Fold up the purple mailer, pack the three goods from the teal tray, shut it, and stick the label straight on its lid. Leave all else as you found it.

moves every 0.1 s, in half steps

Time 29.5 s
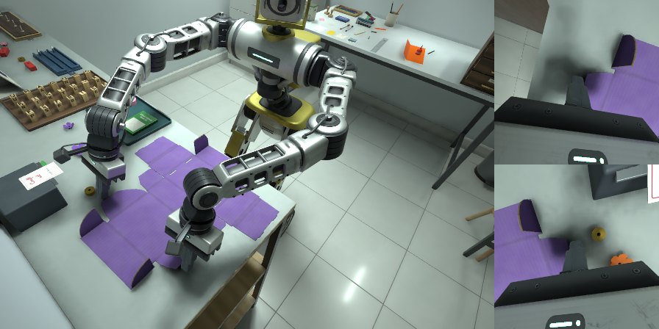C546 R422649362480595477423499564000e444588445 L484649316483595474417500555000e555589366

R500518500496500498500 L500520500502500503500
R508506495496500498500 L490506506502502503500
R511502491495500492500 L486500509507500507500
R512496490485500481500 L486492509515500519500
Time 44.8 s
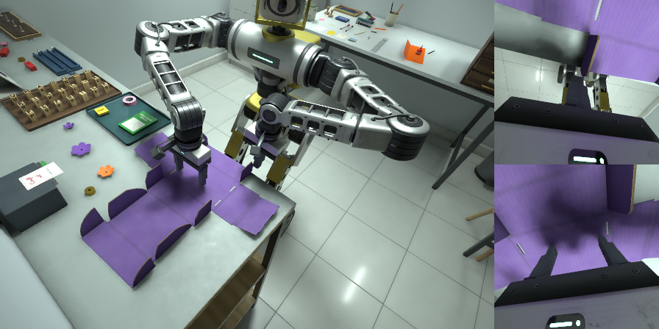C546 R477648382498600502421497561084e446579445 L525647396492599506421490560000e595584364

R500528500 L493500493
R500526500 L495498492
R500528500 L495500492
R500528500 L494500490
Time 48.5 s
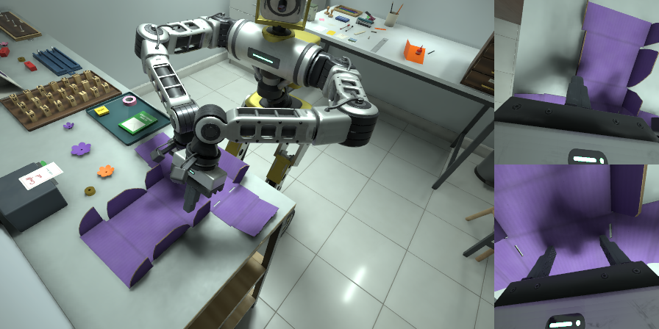C546 R477650381499600500421500562083e446581445 L480630340477594474421498561000e563578365

L435544423480498510500
L462534451
L485516481
hold
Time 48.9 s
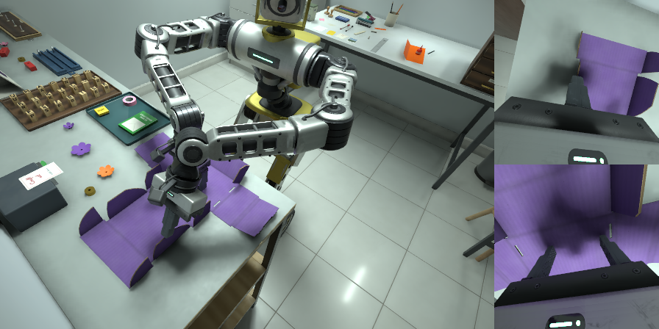C546 R477650381499600500421500562083e446581445 L471635329474590466421500561000e555583366

hold
hold
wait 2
L495508496500502500524
L490516492500504500500
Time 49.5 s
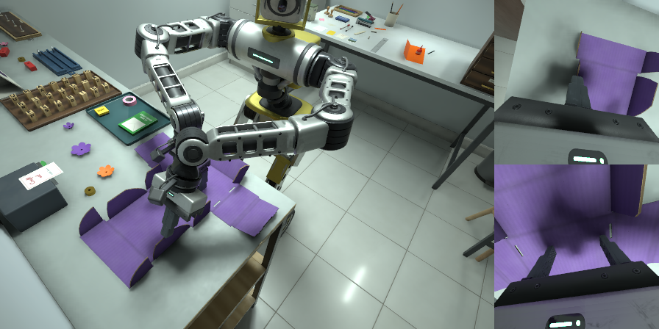C546 R477650381499600500421500562083e446581445 L471635329473590465421500561006e555583366

L485536484
L482550478
L484552479
L485546481
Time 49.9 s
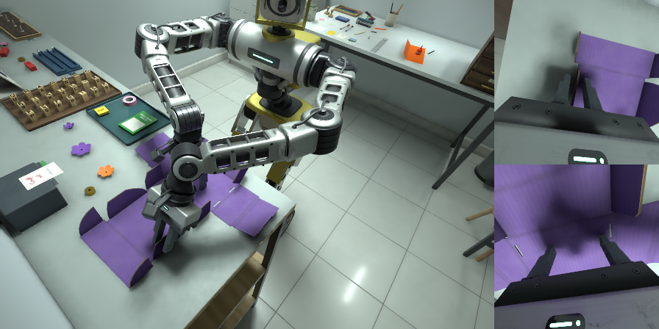C546 R477650381499600500421500562083e446581445 L468644326473590466422500562024e551588368

L489534486
L492522491
L496510493
L498506497
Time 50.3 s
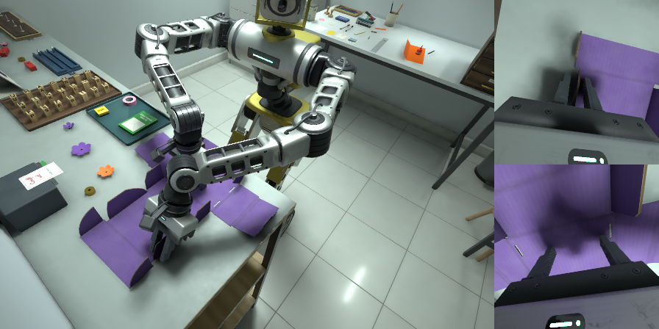C546 R477650381499600500421500562083e446581445 L466649324473590466422500562024e548591369

hold
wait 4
L498504497
hold
L499504498
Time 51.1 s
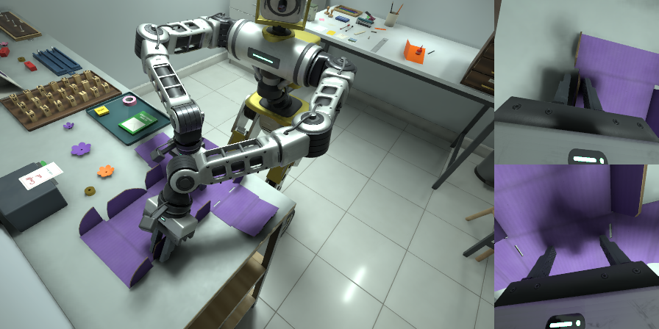C546 R477650381499600500421500562083e446581445 L466649324473590466422500562024e548591369

hold
hold
L499504498500500500476
hold
hold
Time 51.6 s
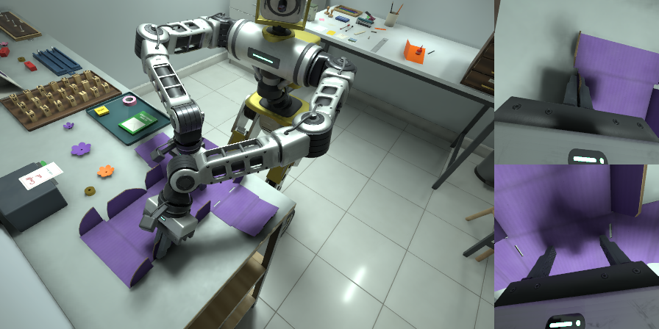C546 R477650381499600500421500562083e446581445 L466649324472590466422500562002e548591369

hold
hold
hold
L500498496502502496500
L500494496504502495500
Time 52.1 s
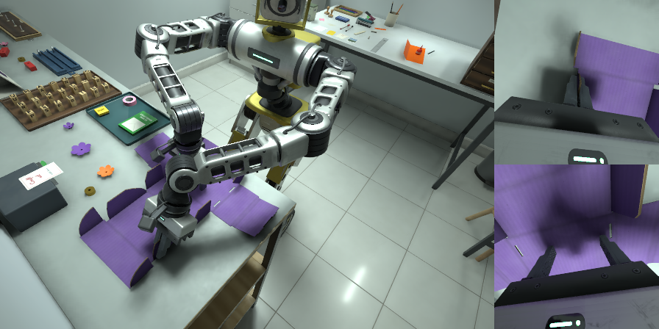C546 R477650381499600500421500562083e446581445 L466649324474591467421500562002e547591369

L501490497504502495500
L501490497505502497500
L502488499506502494500
L503488501506502494500
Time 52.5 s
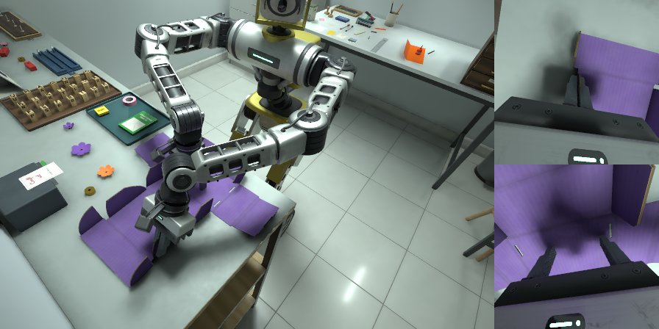C546 R477650381499600500421500562083e446581445 L466647324476592469422500562002e545590370

L503486501507500493500
L506488501508500495500
L503490501
hold
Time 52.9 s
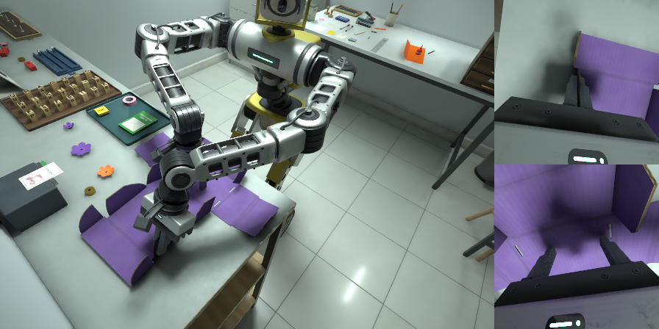C546 R477650381499600500421500562083e446581445 L467646325477593471421500562002e545590371

L502494499
hold
hold
L502496499
L502496499504502495500
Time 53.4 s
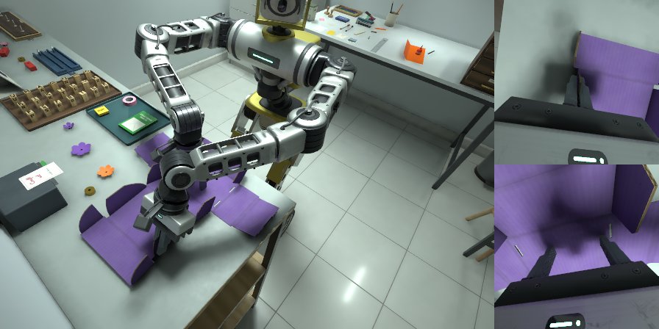C546 R477650381499600500421500562083e446581445 L467646325477593471421500562002e545590371

L504492502506502494500
L506488506507502493500
L511484510509502492500
L513486513511502491500
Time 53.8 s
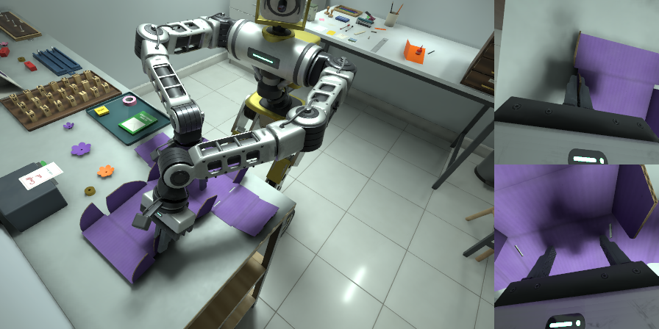C546 R477650381499600500421500562083e446581445 L467644325479594473421500562002e544588371

L515488516512502490500
L517490520514502489500
L522492527516502488500
L525494529516502488500
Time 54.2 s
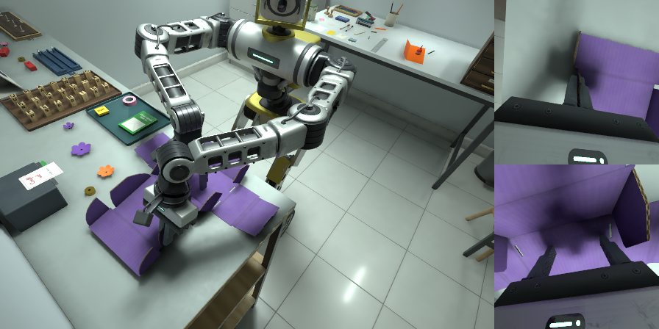C546 R477650381499600500421500561083e446581445 L471641329484597480421500562002e544587371

L527496532511502491500
L527496532
L526500531
L523504526
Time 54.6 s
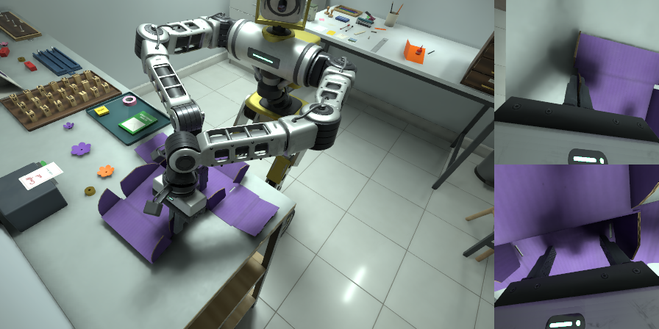C546 R477650381499600500421500561083e446581445 L476639336487598484421500562002e550585368

L514506515
L504506502
L490508485
L478510469
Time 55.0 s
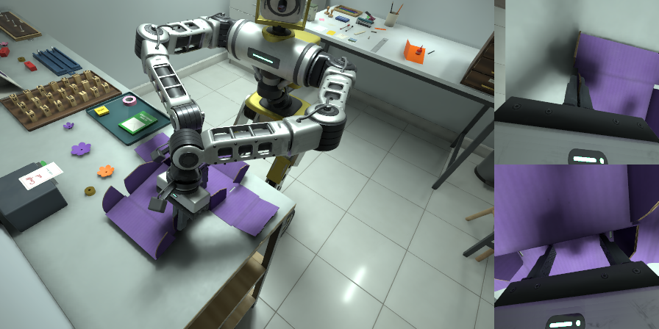C546 R477650381499600500421500561083e446581445 L476639336488598485421500562002e551585368

L471512462497502502500
R499526506 L470514460492502505500
R499518503505500504500 L474516467490502506500
R499504503505502504500 L478514473489502509500
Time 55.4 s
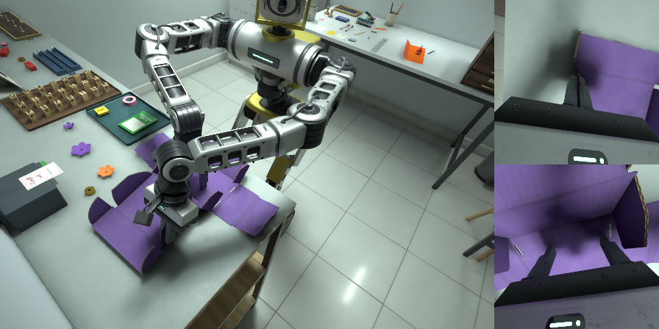C546 R477650381499600500421500561084e446581445 L470642329485597481421500562002e543587371

R499476503 L488510484
R501442502 L496504493
R500412500
R500406500
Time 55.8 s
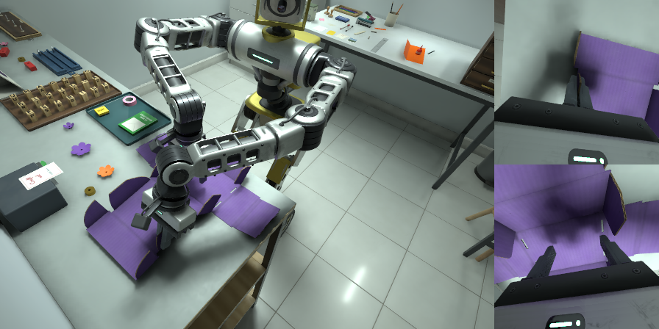C546 R477642382498600501422498562084e447576445 L469643327482596478422500562002e543588371

R500438500
hold
R500500500
hold
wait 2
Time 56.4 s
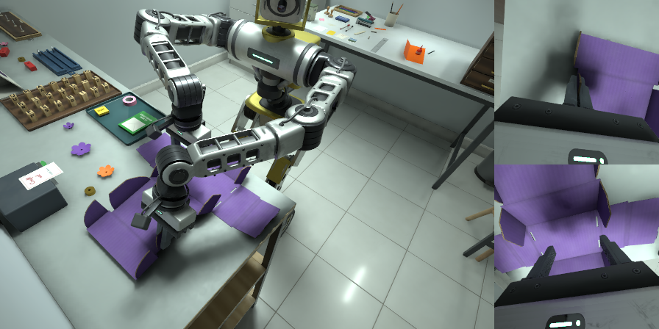C546 R477631382498600502422497562084e447572446 L469643327482596478422500562002e543588371

hold
L501500502
hold
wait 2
R503496519492532495500
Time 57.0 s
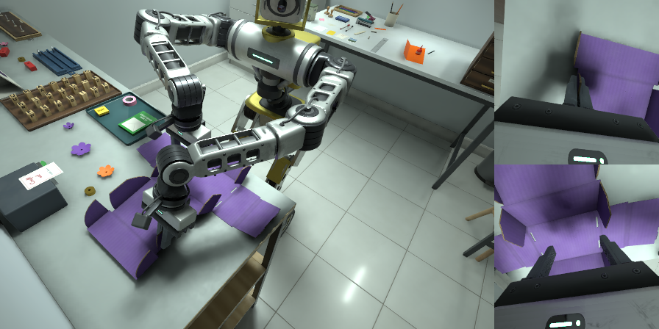C546 R477631382498600502422497562084e447572446 L469643327482596478422500562002e544588371

R503490538487564491500e456476547
R501484547484576489500
R503486546484576489500
R504490547484578486500
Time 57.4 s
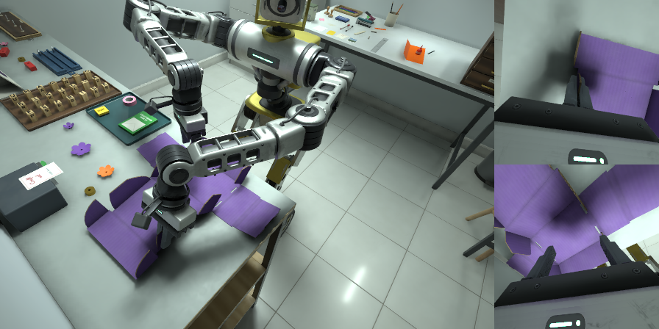C546 R478629390503599490461510592084e438567456 L469643327482596478422500562002e544588371

R504494547484578486500
R503502550485576484500
R504510552485576481500e469484560
R504518554483574477500e470488564
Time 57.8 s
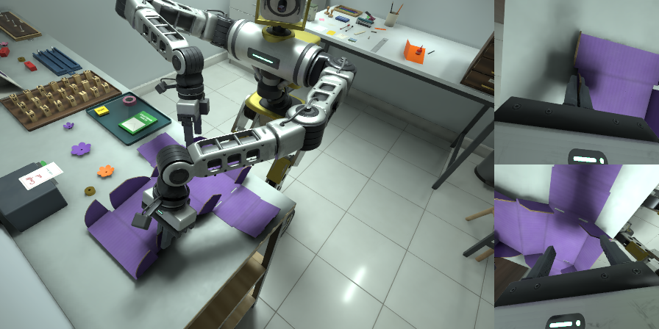C546 R478629401505597476518523596084e430563469 L469643327482596478422500562002e544588371

R504520552485568476500
R504514533490544485500
R502506511
L500500500
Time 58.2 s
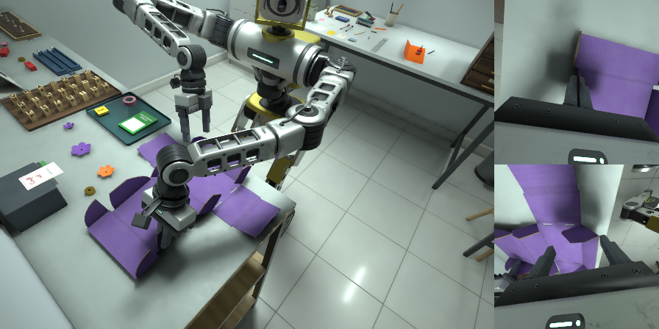C546 R479632408506594467550526583084e427563477 L469643327482596478422500562002e544588371

R499500498502500499500
R500500500
hold
R499502498
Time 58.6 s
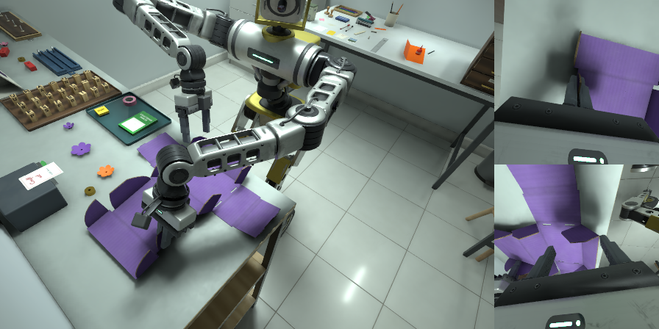C546 R479632408507594467550525583084e427563477 L469643327482596478422500562002e544588371

R497506495500504500500
R495510489499508498500
R494514487
R493512488502504499500 L501500502
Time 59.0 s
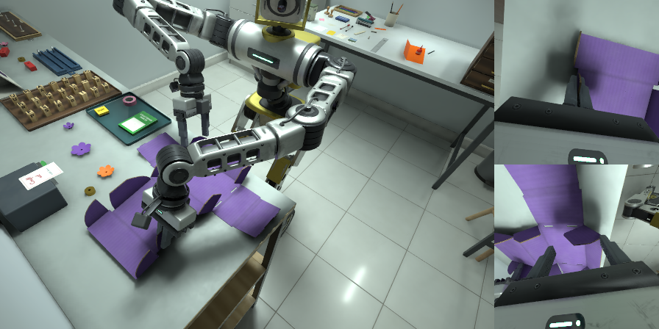C546 R478634406506594467553525581084e427564475 L469643327482596478422500562002e544588371

R488506489501508497500 L507498507502502499500
R483500487500514496497 L514494515504502495500
R477498482500514496500 L518494522509502492500
R476498477499510498500 L519496526511502491500
